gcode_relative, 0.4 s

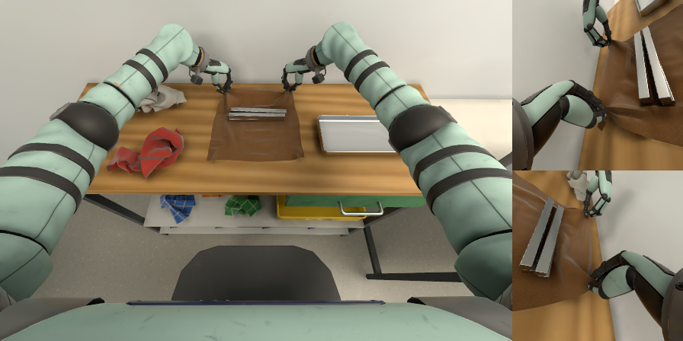R 675 -114 897, 1 2 -100, 58 81 2, 0, tips 14 35 103, 18 47 105, 4 48 104. L 673 105 897, 2 -2 -100, -59 81 -3, 0, tips 14 -37 102, 18 -48 105, 3 -46 103. Base. Head 0 55. Camera 128 0 1354, 47 0 -88, 0 -100 0

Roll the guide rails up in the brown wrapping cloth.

T1 G91 G1 X-9.9 Y-0.4 Z8.4 A-0.1 B-3.2 C3.3 S0.0
T2 G91 G1 X-9.8 Y-0.1 Z8.3 A0.1 B-3.2 C-3.1 S0.0
